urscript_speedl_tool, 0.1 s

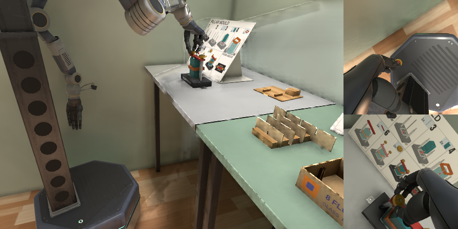R 98 170 1050, 0 100 0, 79 -1 61, 20, tips 10 30 123, 25 63 125, 4 66 125, -10 43 56, -22 42 51. L -481 546 1007, 26 69 -68, 40 -72 -57, 96, tips 15 12 123, 21 -106 124, 4 -106 125, -13 -107 122, -28 -104 102. Base. Camera 1109, 1 43 90, 100 -1 0

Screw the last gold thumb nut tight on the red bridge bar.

speedl(in_tool([0.000, 0.000, 0.000, 0.00, 0.00, 0.00]), a=5) # right
rq_move(189) # right
set_thumb([0.004, -0.018, 0.002]) # right
set_index([0.001, 0.016, 0.002]) # right
set_middle([-0.006, 0.014, 0.000]) # right
set_ring([0.000, 0.000, 0.000]) # right
set_little([0.000, 0.000, 0.000]) # right
speedl(in_tool([0.000, 0.000, 0.000, 0.00, 0.00, 0.00]), a=5) # left
rq_move(0) # left
set_thumb([0.000, 0.000, 0.000]) # left
set_index([0.000, 0.000, 0.000]) # left
set_middle([0.000, 0.000, 0.000]) # left
set_ring([0.000, 0.000, 0.000]) # left
set_little([0.000, 0.000, 0.000]) # left
set_base([0.000, 0.000, 0.00])
